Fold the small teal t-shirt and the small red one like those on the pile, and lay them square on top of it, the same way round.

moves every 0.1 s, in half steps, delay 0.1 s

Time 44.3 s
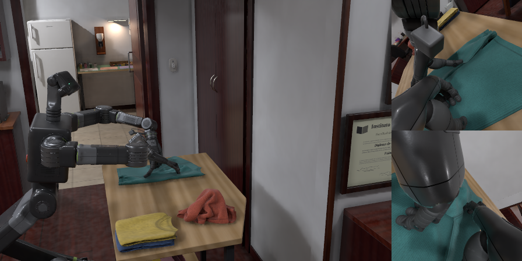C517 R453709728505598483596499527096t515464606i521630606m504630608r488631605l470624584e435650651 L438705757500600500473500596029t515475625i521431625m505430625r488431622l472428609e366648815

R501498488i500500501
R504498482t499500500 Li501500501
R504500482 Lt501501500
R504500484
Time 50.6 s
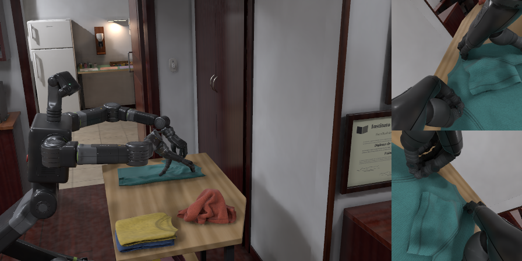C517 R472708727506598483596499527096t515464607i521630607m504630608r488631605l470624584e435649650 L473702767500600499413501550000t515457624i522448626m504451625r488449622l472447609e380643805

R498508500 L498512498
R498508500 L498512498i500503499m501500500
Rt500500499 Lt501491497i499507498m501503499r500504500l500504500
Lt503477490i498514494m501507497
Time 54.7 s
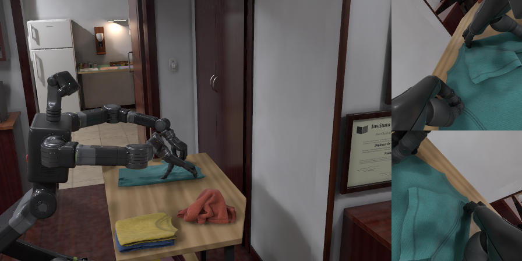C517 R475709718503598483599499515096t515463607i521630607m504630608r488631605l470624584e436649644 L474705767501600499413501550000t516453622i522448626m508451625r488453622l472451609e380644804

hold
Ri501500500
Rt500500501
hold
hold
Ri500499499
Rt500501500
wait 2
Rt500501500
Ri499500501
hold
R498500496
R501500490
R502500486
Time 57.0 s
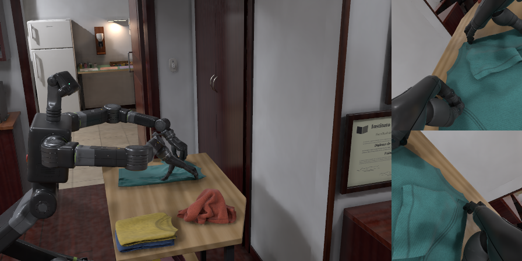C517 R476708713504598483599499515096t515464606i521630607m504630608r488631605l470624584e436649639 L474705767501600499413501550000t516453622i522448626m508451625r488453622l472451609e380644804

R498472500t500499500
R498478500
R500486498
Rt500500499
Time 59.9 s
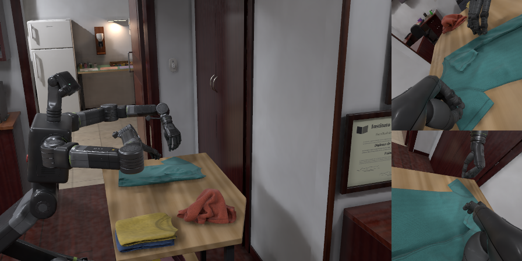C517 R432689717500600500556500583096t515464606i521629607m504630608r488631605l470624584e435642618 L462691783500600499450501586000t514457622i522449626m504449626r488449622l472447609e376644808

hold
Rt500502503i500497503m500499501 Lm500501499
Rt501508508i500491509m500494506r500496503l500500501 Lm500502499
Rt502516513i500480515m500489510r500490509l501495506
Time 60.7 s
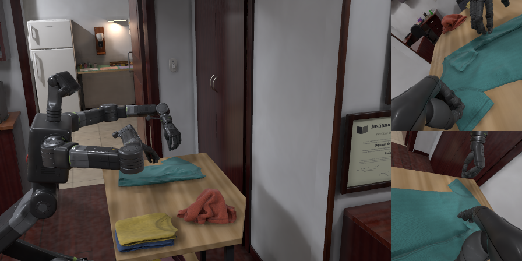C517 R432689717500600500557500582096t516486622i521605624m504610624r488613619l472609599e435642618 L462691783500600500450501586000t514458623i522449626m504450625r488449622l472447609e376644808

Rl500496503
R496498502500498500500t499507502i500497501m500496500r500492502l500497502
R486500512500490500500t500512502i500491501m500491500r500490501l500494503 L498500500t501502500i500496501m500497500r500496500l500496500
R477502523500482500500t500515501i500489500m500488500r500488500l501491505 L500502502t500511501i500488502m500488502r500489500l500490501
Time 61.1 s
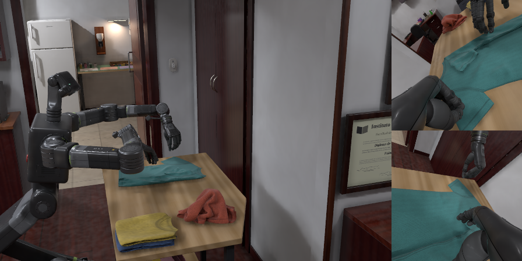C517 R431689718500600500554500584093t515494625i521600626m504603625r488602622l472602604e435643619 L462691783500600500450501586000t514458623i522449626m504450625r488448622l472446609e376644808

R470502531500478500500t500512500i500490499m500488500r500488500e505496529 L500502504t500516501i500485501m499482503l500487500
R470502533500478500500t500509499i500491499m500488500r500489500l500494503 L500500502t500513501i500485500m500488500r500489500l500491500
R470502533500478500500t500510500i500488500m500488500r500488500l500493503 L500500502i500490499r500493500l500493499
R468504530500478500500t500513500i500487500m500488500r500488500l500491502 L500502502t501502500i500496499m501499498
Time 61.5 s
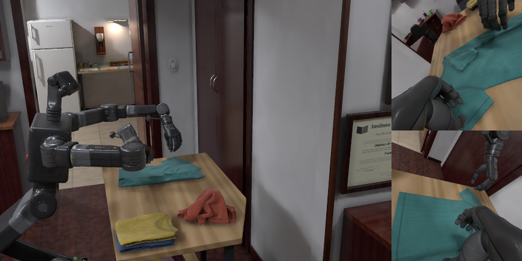C517 R425690725500600499540501592063t515508624i521586625m504587625r488587622l472593608e436642626 L462692784500600499450501586024t514473624i521434627m503434626r488435622l472433609e376644808

R470502531500478500500t500512500i500487500m500488500r500488500l500489501 L502502502
R470502531500478500500t500510500i500488500m500488500r500488500l500489500 L500500502
R470502531502478500500t500509500i500489500m500488500r500488500l500489500 L500500502
R468502530502478500500t500508500i500496500m500495500r500495500l500488500 L500502502t500499501i500501499
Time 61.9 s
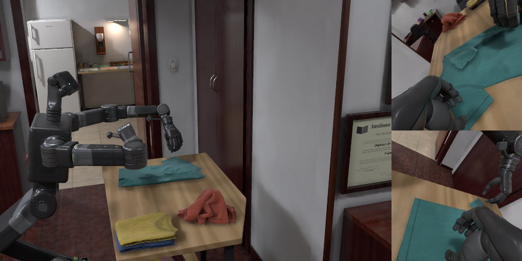C517 R419691731500600499525501597034t515522625i521570625m504572625r488571622l472578609e437643632 L463693785500600499450501586025t515473624i521433626m504434625r488433622l472431609e376645808

R470502529500478500500t500503500i500497500m500495500r500496500l500495500 L500502502
R470502531500476500500t500499500i501500500m500499500r500498500l500495500 L500502502
R470502531502478500500t500505498i500496499m500497499 L500500502
R470502531502478500500t500502500i500499500m500498500l500498500 L500502502
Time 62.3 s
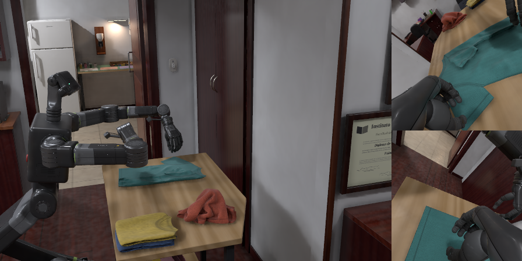C517 R413692738500600499509501600026t515526624i521567625m504568625r488567622l472570609e437644639 L463694786500600499450501586024t515472625i521434625m504434625r488433622l472431609e377645807

R470504531500478500500t500506499i500498500m500498500l500499500e500500536 L500502502
R470504529500478500500t501511497i500495499m500497499e498498536 L500504502
R473506527500480500500t500499500i500500501m499500500 L500504502
R475508525502484500500m500501500 L500504502
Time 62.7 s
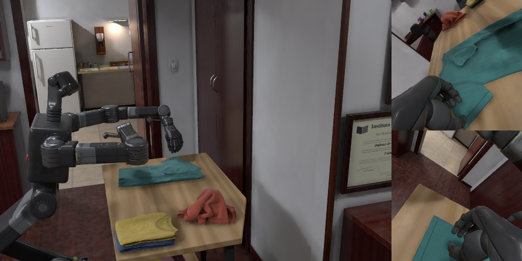C517 R407693745500600499493501600015t516534622i521563625m504565625r488567622l472569609e436645647 L463695787500600499450501586024t515472625i521434625m504434625r488433622l472431609e377646807

R479514522502488500500t499493502i500503501 L500508502
R481514520500492500500 L502510502
R481516520500492500500 L502512502
R482518518500492500500 L500512502
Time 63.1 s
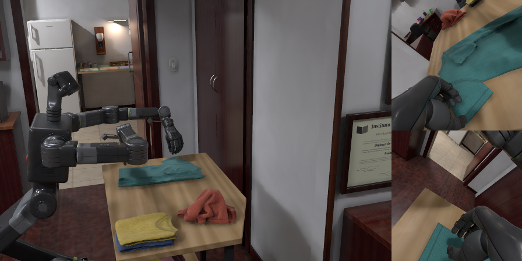C517 R403696750500600499486501599024t515527624i521566626m504566625r488567622l472569609e435647653 L464697788500600499450501586024t515472625i521434625m504434625r488433622l472431609e378647807

R484518516502492500500 L500512500
R486516514502494498500 L500512500
R491514509500496498500 L500510500
R493514505500498500500 L500508500
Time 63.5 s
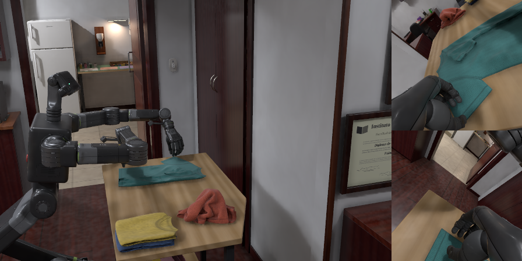C517 R401700753500600499481501598024t515527624i521566626m504566625r488567622l472569609e434650656 L464701789500600499450501586024t515472625i521434625m504434625r488433622l472431609e378649806

R496512502 L498508498
R498512500 L498508498
R498510498 L498508498
R498510498 L498508498
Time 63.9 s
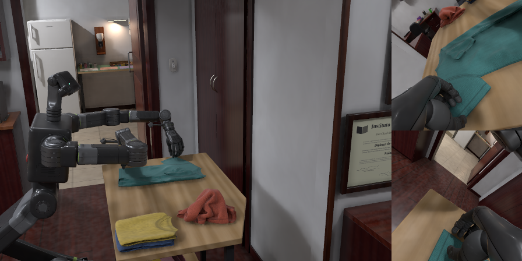C517 R400703753500600499481501598024t515527624i521566626m504566625r488567622l472569609e433652657 L464703789500600499450501586024t515472625i521434625m504434625r488433622l472431609e378650806

hold
hold
R498498498
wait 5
L498496500
hold
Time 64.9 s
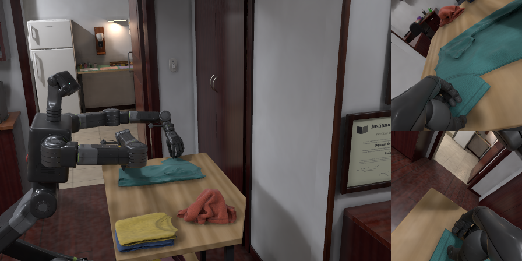C517 R400704753500600500481500598024t515527624i521566626m504566625r488567622l472569609e433652657 L464704789500600499450501586024t515472625i521434625m504434625r488433622l472431609e378650806

L498496498
Le504492498
hold
R498500498 L498498498
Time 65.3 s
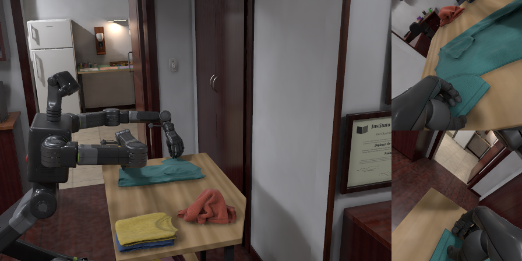C517 R400704753500600500481500598024t515527624i521566626m504566625r488567622l472569609e433652657 L464703789500600500450501586024t515472625i521434625m504434625r488433622l472431609e378649806

R498502498 L498502498
R498504500 L498504498498500498500
R498504500 L500506496496500498500
R498504500 L498506496
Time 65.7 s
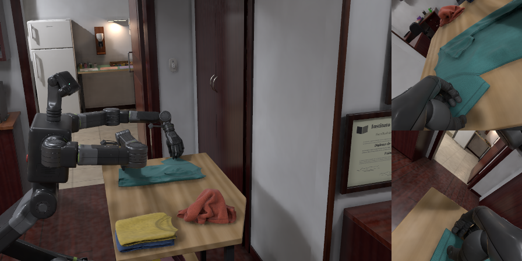C517 R400705754500600499481501598024t515527624i521566626m504566625r488567622l472569609e433653657 L464704789501600499450502586024t515472625i521434625m504434625r488433622l472431609e378650806

R498506500 L498506496498500500500
L498504498
L498504498498500500500
R498506498
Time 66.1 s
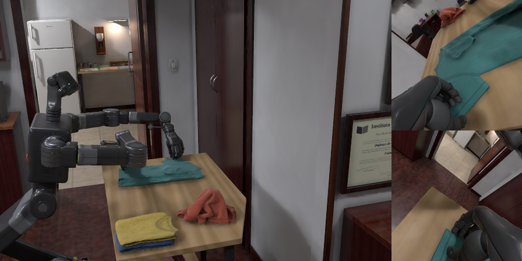C517 R400705754500600499481501598025t514526624i521566626m504566625r488567622l472569609e433653657 L464705789502600497450503586024t514473625i521434625m504434625r488433622l472431609e378651806

L498504498500500500500t501500499
Rt501502500
hold
Rt501504500i500496500m500498500r500497500l500497500 Lt501498500i500502500m500503500r500503500l501503500
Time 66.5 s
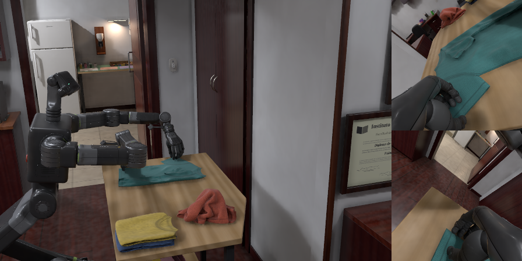C517 R400705754500600499481501598025t515527624i521566626m504566625r488567622l472569609e433653657 L464705789502600497450504586024t515473624i521434625m504434625r488433622l472431609e378651806

Rt501506500i500494500m500496500r500495500l500494500 L500502498t501496500i500504500m500505500r500505500l501505500
R498506496i500494500m500496500r500495500 L500504496r500505500
R499506494t501500500i500494500m500496501r500495500l500494500 L501504494t500496500i500504500m500505500r500505500l500504500
R499506494i500494500m500496501r500495500l500494500 Lt500496500i500504500m500505500r500505500l500504500
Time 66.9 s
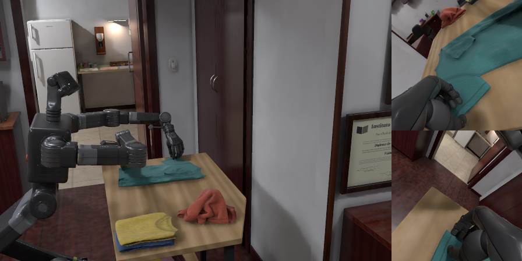C517 R400705753500600499481501598016t515529625i521559626m504562625r488561622l472562609e433653657 L465705788502600497449504586018t515472624i521438625m504439625r488439622l473436609e379651805

R499506494t500498500i500493500m500495500r500495500l501494500 L501504494i500504500m500505500r500505500l500504500
R499506492i500493499m500494499r500494500l501494500 L501504492t500495500i500504500m500505500r500506500l500504500
Ri500493499m500494499r500494500l500494500 Lt500494500i500504500m500505500r500506500l500504500
R501506492i500493499m500495500r500494500l500494500 L501504492t500494500i500504500m500505500r500506500l500504500
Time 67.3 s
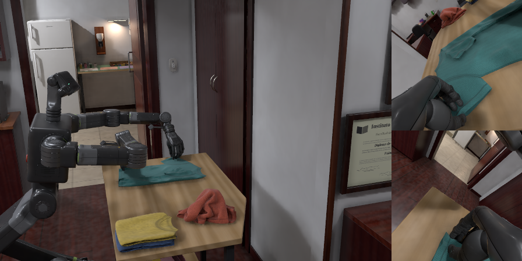C517 R400705753500600500481500598008t514530624i521552626m504555625r488554622l472555610e433653656 L465705788502600497449504586010t515469625i521443625m504445625r488446622l473441609e379651805

R501504492m500495500r500494500l500494500 Lt500493500i500504500m500505500r500506500l500504500
R501504490m500495500r500494500 L501504494t500493499i500504500m500505500r500505500l500504500
Rm500495500 Lt500492499i500504500m500505500l500504500
Rt501501500i500499500m500500499 Lt500492500i500504500m500505500l500504500
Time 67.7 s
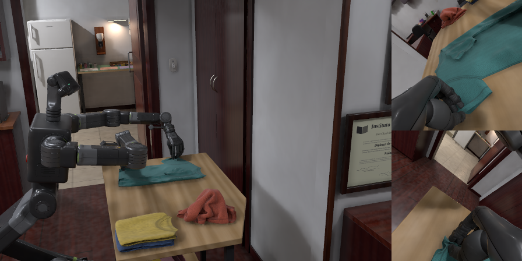C517 R400705752500600500481500598002t515530624i521546624m504549625r488547622l472549610e434653655 L466705787502600497450504586000t515464625i521449625m504451625r488452622l472447609e379651805

Rt502516496i499492497m500497498 Lt500493500i500504500m500503500l500504500
Rt504530489i498485493m501494496 Lt501490497i499505499m500503499l500503500
Rt505539481i497480489m501490495 Lt502473489i498514494m501508496
Lt505460479i497522490m501511493
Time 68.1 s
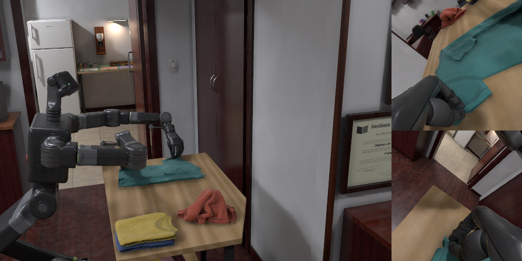C517 R400705752500600500481500598000t514534624i521547624m505547624r488547622l472549610e434653655 L466705787502600497450504586000t515463626i521450625m504453626r488453622l472451609e379651805

Lt506455475i497523488m501512493
Rt506537481m499491495
Ri497478488
R498504498t506537481
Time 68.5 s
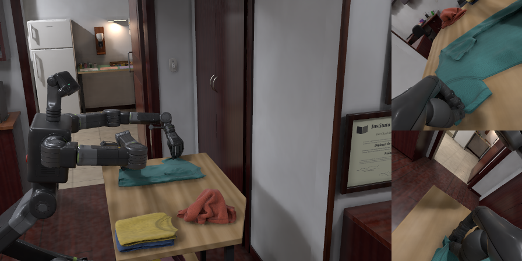C517 R400705752500600500481500598000t515535623i521547625m508547624r488547622l472549610e434653655 L466705787502600497450504586000t515462625i522449626m505453625r488453622l472451609e379651805

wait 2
R498500496502500500500 L499490494502502500500
R499494494506500501500 L499470490506504501500
R499488492508500501500e504498482 L500456484508506499500
R499486490508500501500e504496480 L500452480508506499500
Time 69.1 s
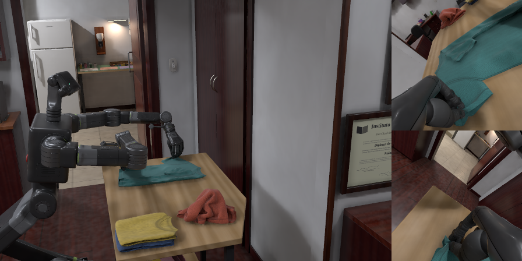C517 R400705752500600502481498598000t515535623i521548625m508547624r488547622l472549610e434654653 L466702786502600499451502587000t515461625i522449626m505454625r488453622l472451609e379648805

R499488488508500501500 L501456476508506499500
R499488490510500501500 L503460472508506501500
R501490488508500503500 L504464470508506501500
R499490488508498503500 L504464470508504501500
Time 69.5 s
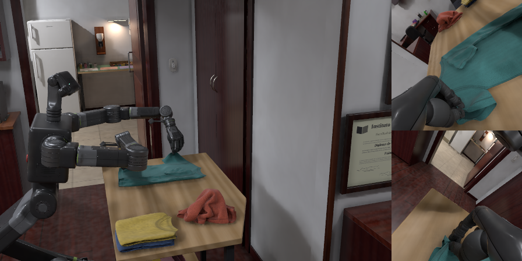C517 R400703750499600508481492598000t515535623i521548625m508547624r488547622l472549610e435654649 L467693781502600505455497589000t515461625i522448626m505454625r488453622l472451609e381643804

R499490488508500501500 L504466466508506499500
R499490488508500501500 L504466464508506499500
R502490486508500501500 L505468460508506501500e517476480
R502490484508500501500 L505470458508506501500e519474478
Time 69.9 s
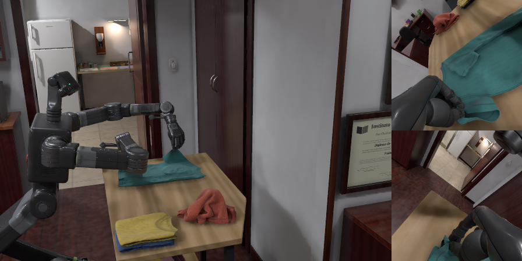C517 R401701748497599513481487597000t515535623i521548625m508547624r488547622l472549610e435655644 L468687775502599510459492591000t515460625i522448626m505454625r488453622l472451609e384639801

R502492484508500501500 L505474456508506499500
R502492484508500503500 L505478456508506499500
R500492484508500503500 L508480455508506499500
R502494484508500501500 L508482453506504501500
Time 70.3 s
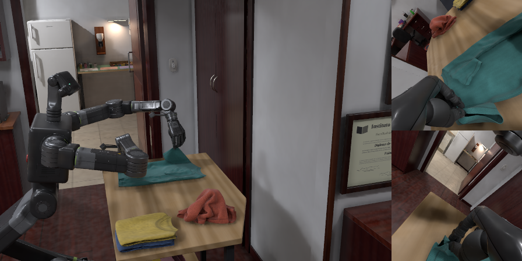C517 R402699745496598519481481596000t515535623i521548625m508547624r488547622l472549610e435657639 L470682767503599516463486592000t515460625i522448626m505454625r488453622l472451609e388635797

R502496484508500501500 L508486451506504501500
R502496484508500501500 L508490453508506499500
R502496484508500501500 L506494452508506499500
R500496484508498501500 L506496452508506499500e520488468
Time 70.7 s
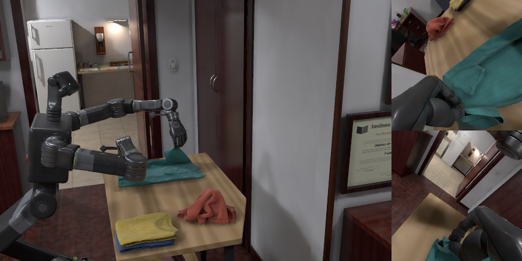C517 R402699742495597524481475595000t515535623i521548625m508547624r488547622l472549610e435659633 L472679757504598521466481592000t516460625i522448626m505454625r488453622l472451609e392633791

R502496482508500501500 L506500452508506499500e520488466
R500498484508500503500 L508502453508506499500
R502500484508500503500 L508506453508506501500
R502500486508500501500 L508508455508506501500
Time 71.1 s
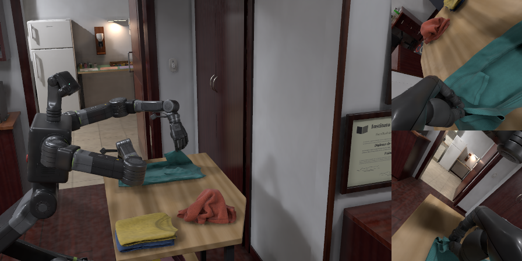C517 R403698739494595530481470593000t515535623i521548625m508547624r488547622l472549610e434661627 L474680748505596527470476592000t516460625i522448626m505454625r488453622l472451609e396631784

R502500484508500501500 L505512456508506499500
R500502486508500501500 L505516460506506499500
R499502488508500501500 L505518462506506499500
R499504488508500501500 L505522462508506499500
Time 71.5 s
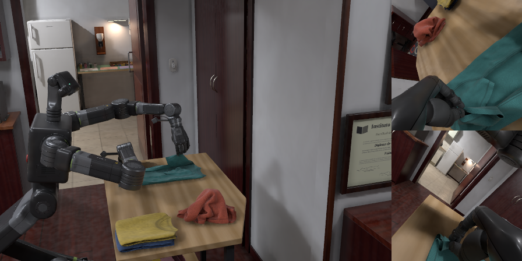C517 R403699737493593535482464591000t515535623i521548625m508547624r488547622l472549610e433663622 L476683739506595531474471592000t516460625i522448626m505454625r488453622l472451609e400632777

R501504488508500501500 L504524464508506499500
R501504490508500501500 L504526466508506501500
R499506490508500501500 L503528472508506499500
R499506490508500503500 L501530474508506499500e510508469
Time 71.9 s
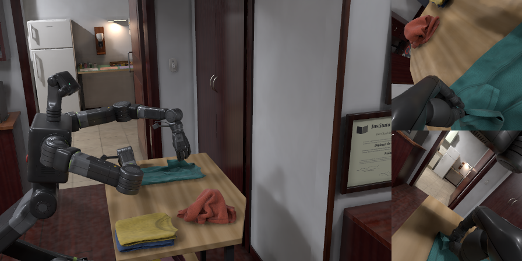C517 R404700735492591541482459589000t515535623i521548625m508547624r488547622l472549610e431665617 L477689732507593537478465591000t516460625i522448626m505454625r488453622l472451609e403635770

R499506492508500503500 L501532478506506499500e510508471
R501506494508500501500 L501532478506506499500
R498508496508500501500 L500534484508504499500
R498508496508500501500 L500534486508506501500
